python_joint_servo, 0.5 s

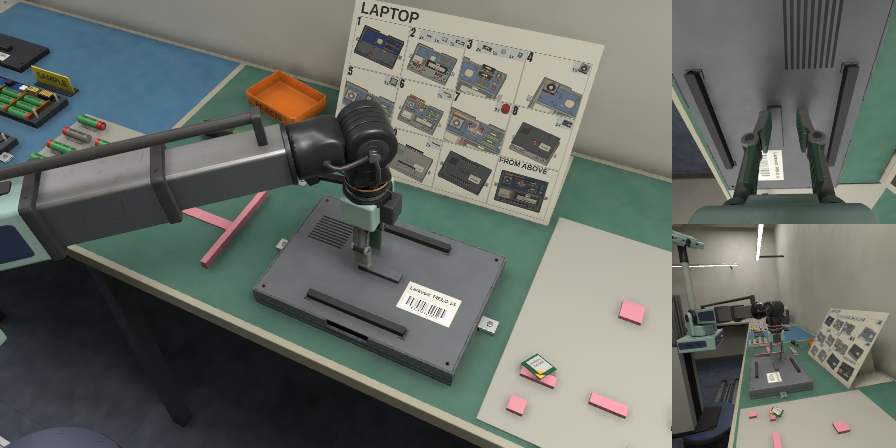R joints 51 94 132 132 0 -94 40, 506 -561 63, 0 0 -100, 100 -2 0, 30. Torso joints 577. Base. Camera -59 -847 820, 58 35 -74, 46 -88 -6
arm.servo_j([0.888, 1.637, 0.132, 0.132, 0.003, -1.639, 0.701])
arm.gripper.move(0.030)
torso.move(0.577)
base.move(0.000, 0.000, 0.000)

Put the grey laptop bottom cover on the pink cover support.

arm.servo_j([0.923, 1.610, 0.138, 0.138, 0.002, -1.612, 0.658])
arm.gripper.move(0.000)
